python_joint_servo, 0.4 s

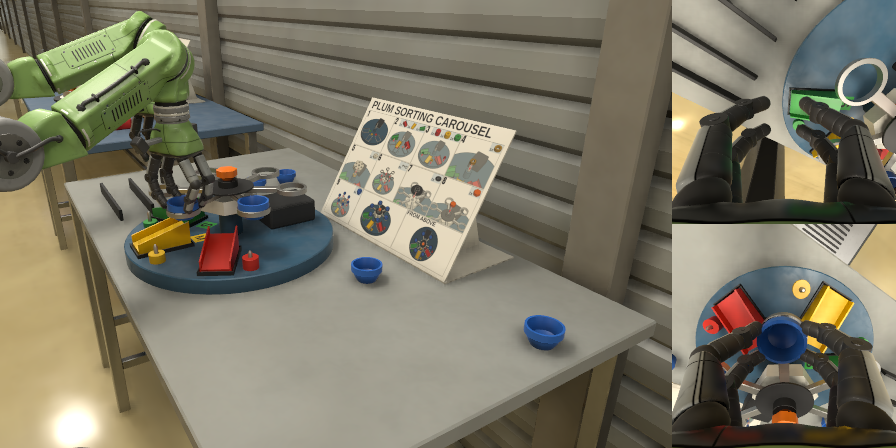R joints -21 -13 41 87 116 152 18, 420 -64 140, 0 0 -100, -49 87 0, 40, tips 19 -30 146, 18 26 145, -18 25 145, -18 -29 146. L joints 0 -25 71 64 126 140 -113, 455 198 163, 0 0 -100, 51 -86 0, 31, tips 19 24 147, 18 -23 146, -18 -24 147, -18 23 147. Torso joints 808. Base. Camera 159 -1019 489, 49 78 -39, 85 -53 0
right.servo_j([-0.374, -0.230, 0.713, 1.514, 2.029, 2.661, 0.317])
right.gripper.move(0.040)
right.move_thumb(0.019, -0.030, 0.146)
right.move_index(0.018, 0.026, 0.145)
right.move_middle(-0.018, 0.025, 0.145)
right.move_ring(-0.018, -0.029, 0.146)
left.servo_j([-0.001, -0.442, 1.234, 1.109, 2.199, 2.443, -1.974])
left.gripper.move(0.031)
left.move_thumb(0.019, 0.024, 0.147)
left.move_index(0.018, -0.023, 0.146)
left.move_middle(-0.018, -0.024, 0.147)
left.move_ring(-0.018, 0.023, 0.147)
torso.move(0.808)
base.move(0.000, 0.000, 0.000)

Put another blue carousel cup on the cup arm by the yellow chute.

right.servo_j([-0.375, -0.231, 0.711, 1.516, 2.029, 2.658, 0.319])
right.gripper.move(0.044)
right.move_thumb(0.019, -0.033, 0.146)
right.move_index(0.018, 0.028, 0.146)
right.move_middle(-0.018, 0.027, 0.145)
right.move_ring(-0.018, -0.030, 0.146)
left.move_thumb(0.019, 0.025, 0.147)
left.move_index(0.018, -0.024, 0.146)
left.move_middle(-0.018, -0.024, 0.146)
left.move_ring(-0.018, 0.023, 0.146)
